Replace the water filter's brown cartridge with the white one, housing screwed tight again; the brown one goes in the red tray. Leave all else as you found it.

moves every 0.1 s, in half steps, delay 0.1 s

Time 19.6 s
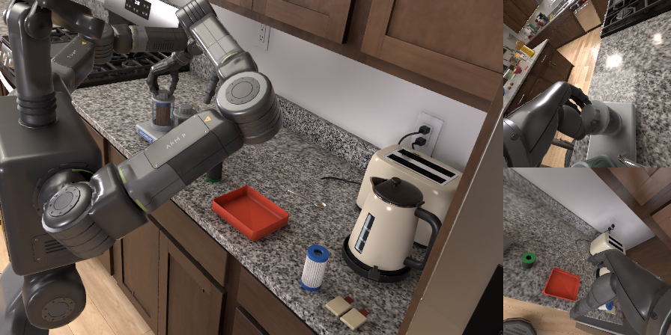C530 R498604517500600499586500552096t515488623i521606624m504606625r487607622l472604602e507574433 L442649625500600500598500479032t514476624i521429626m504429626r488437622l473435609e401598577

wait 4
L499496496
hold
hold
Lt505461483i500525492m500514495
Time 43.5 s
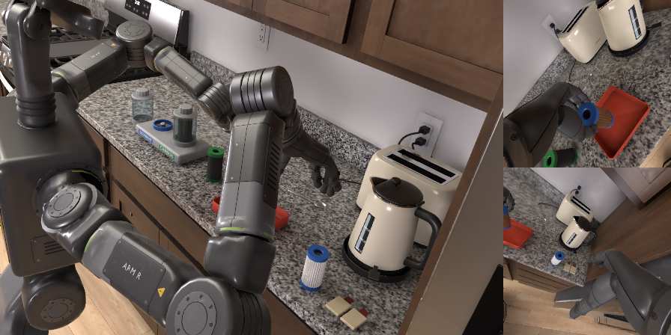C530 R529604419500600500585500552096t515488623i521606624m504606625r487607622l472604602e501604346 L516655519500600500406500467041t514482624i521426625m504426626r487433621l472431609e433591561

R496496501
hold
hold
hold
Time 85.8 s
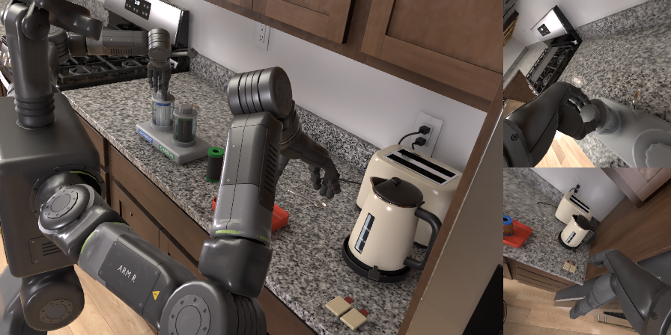C530 R529604418500600500586500551096t515488623i521606624m504606625r487607622l472604602e500604345 L442650624499600500502500400032t517475624i520428626m503429625r487436622l472435609e369603577

L498500499500608500500
L498500499498602499500
L498500499498596499500
L498500501498594501500t501462484
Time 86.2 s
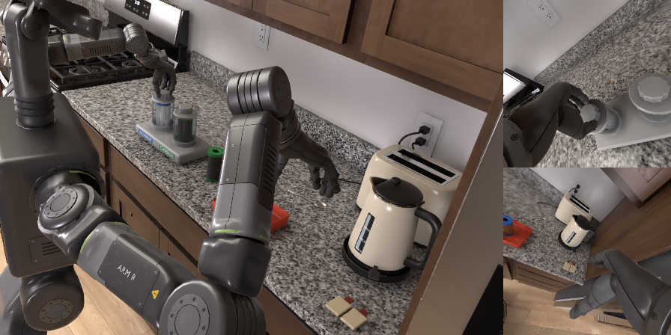C530 R529604418500600500586500551096t515488623i521606624m504606625r487607622l472604602e500604345 L442650624499600501431500427032t517475624i520428626m503429626r487436622l472435609e355612574

L498500501498590501500
L498500499498592501500
L498500501498592501500
L498500501498584499500
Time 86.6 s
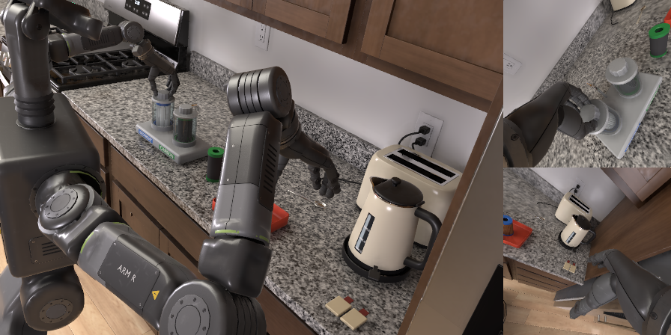C530 R529604418500600500586500551096t515488623i521606624m504606625r487607622l472604602e500604344 L441650624500600501401500486032t516475624i520428626m503429626r487436622l472435609e357612575

L500500500498566499500
L500500500500544500500
L499500498501520502500
hold
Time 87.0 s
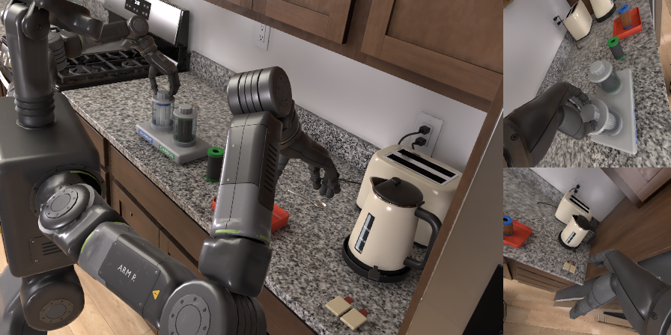C530 R529604418500600500586500551096t515488623i521606624m504606625r487607622l472604602e500604345 L441650624501600501404501527032t516475624i520428626m503429626r487436622l472435609e366609577

hold
L500498500t500476492i500516496m501510497
Lt500496500i500503500m500502500
Lt500501500i500499500m500499500r500499500l500499500
L499498498t500501500i500498500m500499500r500498500l500498500
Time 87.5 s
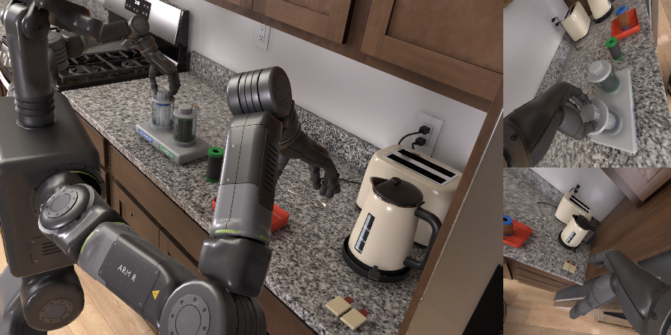C530 R529604418500600500586500551096t515488623i521606624m504606625r487607622l472604602e500604344 L441650624500600501404500528033t515476624i521428626m503428626r487436622l472435609e367609578

Lt500501500i500498500m500498500r500497500l500497500
L500496500500496500500t500502500i500498500m500498500r500497500l500497500
L500496500500484500500t500508499i500494499m500493499r500490500l500489500
L501496498500466500500t500509499i500492499m501490499r500486500l500486500
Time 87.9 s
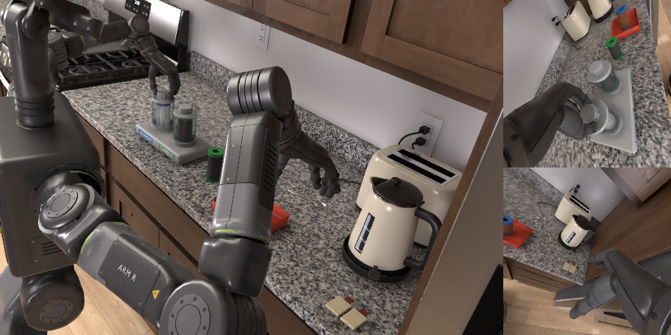C530 R529604418500600500586500551096t515488623i521606624m504606625r487607622l472604602e500604345 L441650624500600500404500527038t515478625i521425626m503426626r487433622l472432609e367609578

L501498498500440500500t500507500i500494500m501494500
L501498498500418500500t500503500i500499500m501500500
L501498498500408500500t500500501i500502500
L504496499500408500500
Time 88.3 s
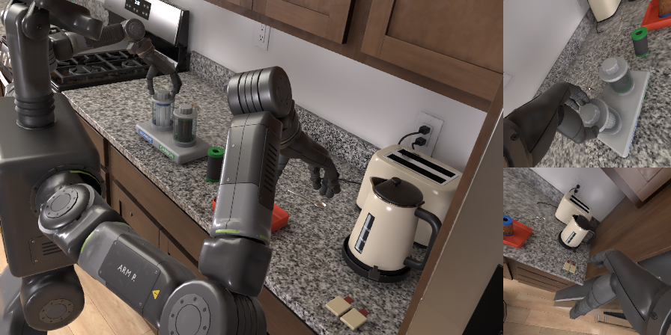C530 R529604418500600500586500551096t515488623i521606624m504606625r487607622l472604602e500604345 L441650624499600500401499486054t515487624i521418626m504418626r487420622l472418609e358612575

L504498499500408500500
L506498500502406499500
L504498501500404500500e520484504
L502498501500398500500
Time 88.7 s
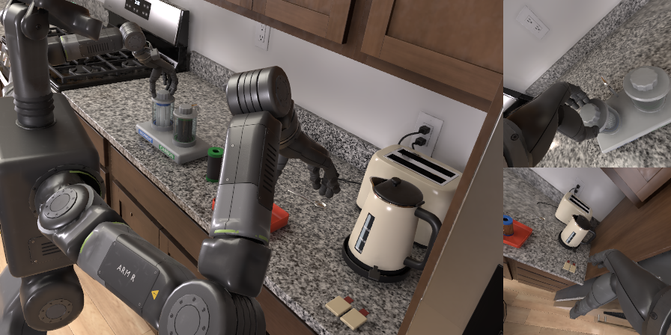C530 R529604418500600500586500551096t515488623i521606624m504606625r487607622l472604602e500604345 L442650624499600500431500428051t515486625i521420625m504420625r487419622l472418609e354614574

L503498503500390500500
L503500503500384500500e581456519
L503498503501384502500
L501496502501386502500
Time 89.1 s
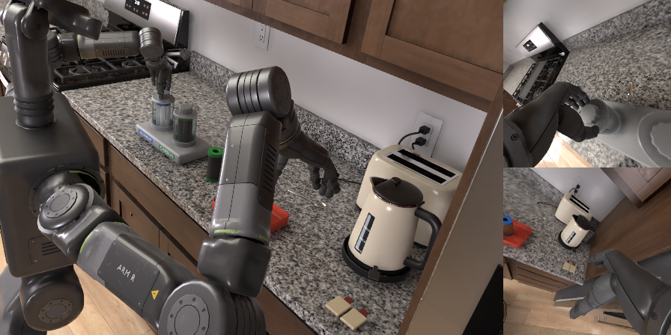C530 R529604418500600500586500551096t515488623i521606624m504606625r487607622l472604602e500604344 L442650624500600500502500400051t515486625i521420625m504420625r487419622l472418609e366607577

L500500500499384502500e611468506
L498500501499384502500
L498500501499384502500
L500500500500406500500e589492492
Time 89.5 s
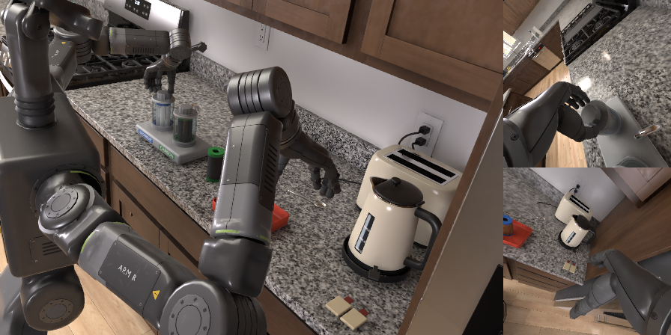C530 R529604418500600500586500551096t515488623i521606624m504606625r487607622l472604602e500604344 L442650625500600500575500434051t515486625i521420625m504420625r487419622l472418609e388601579

L500498500500436500500e561484488
L498496499500466500500
hold
L498498499500498500500
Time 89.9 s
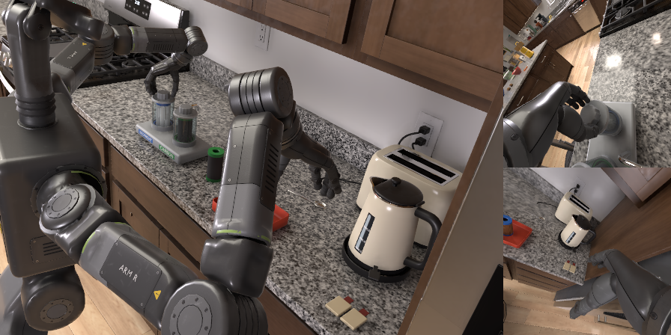C530 R529604418500600499586500551096t515488623i521606624m504606625r487607622l472604602e500604345 L442650625500600500598500479051t515486625i521420625m504420625r487419622l472418609e401599577

hold
L500498500t500499500i500501500m500501500r500502500l500502500
L500500500t500493500i500507500m500507500r500507500l500507500
L500502500500502500500t500488500i500512500m500512500r500512500l500513500
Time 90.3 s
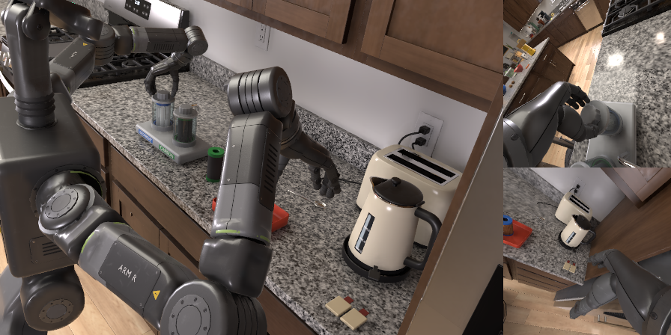C530 R529604418500600500586500551096t515488623i521606624m504606625r487607622l472604602e500604345 L442650625500600500598500480050t515486625i521421625m504421625r487420622l472419609e402599577

Lt500488500i500512500m500512500r500513500l500513500
L498500499t500489500i500512500m500512500r500513499l500512500
Lt500490498i500504499m500502499r500503499l500502500
Lt502473491i500511496m500505497
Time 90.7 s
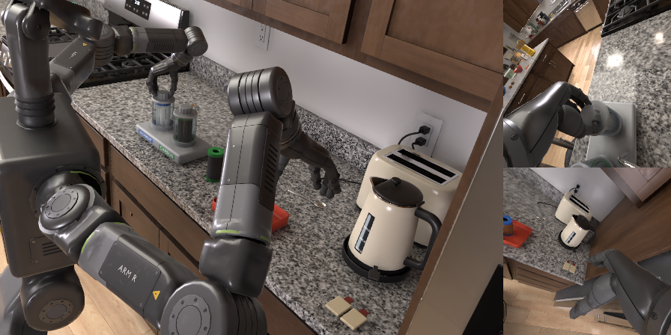C530 R529604418500600500586500551096t515488623i521606624m504606625r487607622l472604602e500604345 L442650625500600500598500480034t515480626i521430626m504431627r487436622l472435609e402599577

L501502498500512500500t504458482i499518493m500509495r500497500
L499500498500528500500t504458482i499521493m500511495
L498498499500554500500i499525492m501515495r500502500l500502500e451490504
L496498499500584500500
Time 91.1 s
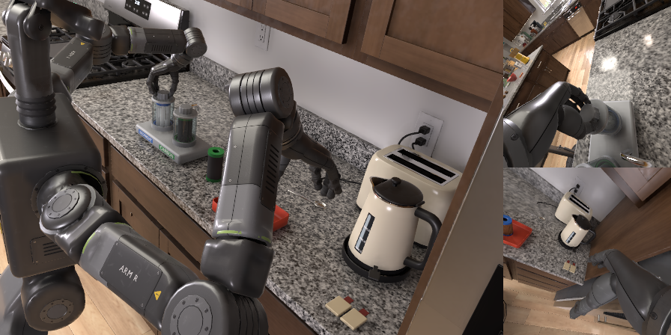C530 R529604418500600500586501551096t515488623i521606624m504606625r487607622l472604602e500604345 L443650625500600500594500466032t516475624i520428625m503428625r487434621l472432609e399599577

L496500499499600498500e405498504
L496500499499606498500
L498500499500606500500
L498500499500608500500
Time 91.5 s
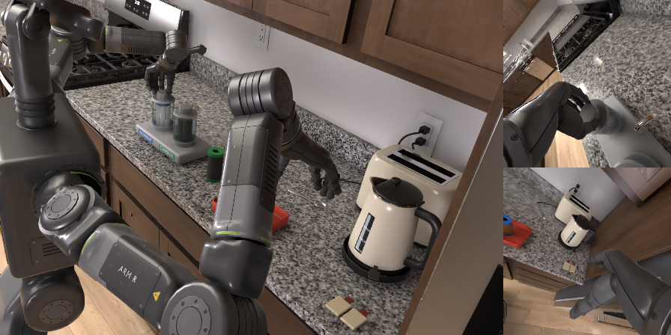C530 R529604417500600500586500551096t515488623i521606624m504606625r487607622l472604602e500605345 L442650624500600500548500412032t517476624i521428625m504429625r487436621l472434609e382599578

L498500499500608500500e402542488
L498500499500608500500
L498500499499604498500t501461483
L498500499499604498500
